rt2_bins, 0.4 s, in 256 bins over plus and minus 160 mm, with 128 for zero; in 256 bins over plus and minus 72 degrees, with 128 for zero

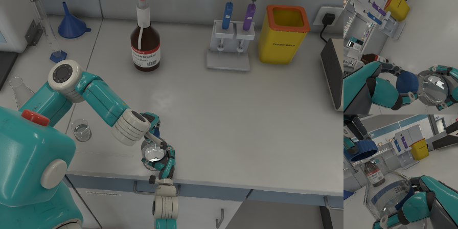R 352 4 961, 3 99 -13, 100 -2 9, 63, tips 14 -12 80, 14 64 83, 3 63 83, -8 62 80, -18 60 72. L 349 13 1052, 0 0 -100, -88 -47 0, 34, tips 11 -9 82, 16 -52 83, 4 -53 83, -6 -27 38, -15 -27 34. Camera 122 -313 1720, 38 42 -83, 76 -65 2

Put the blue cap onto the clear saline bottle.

0 128 128 128 128 128 128 54 127 128 128 128 128 128 128 128 128 128 128 128 128 128 128 127 123 123 128 127 128 180 127 128 128 128 128 128 128 128 128 128 127 127 128 128 128
